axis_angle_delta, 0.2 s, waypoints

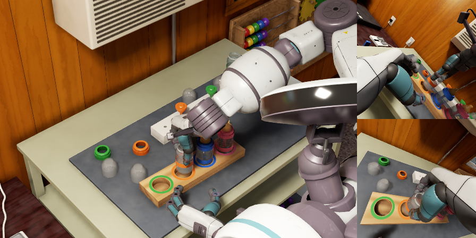R 639 -112 125, 1 1 -100, 91 -41 1, 46, tips 21 23 153, 30 89 154, 5 90 154. L 517 -50 93, 70 -68 -22, -70 -72 1, 69, tips 21 -13 153, 29 -102 155, 6 -102 155. Base. Camera -217 691 1269, 56 -51 -66, -67 -74 1

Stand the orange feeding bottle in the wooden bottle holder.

right position: 0.1 0.3 -1.4; rotation: 0.60 -0.80 0.00 1.0; gripper: 3.1; thumb: 0.0 0.5 -0.1; index: 0.0 -0.3 -0.1; middle: 0.0 -0.2 -0.1
left position: 0.0 0.0 0.0; gripper: 6.9; thumb: 0.0 0.0 0.0; index: 0.0 0.0 0.0; middle: 0.0 -0.1 0.0
base: 0.0 0.0 0.0
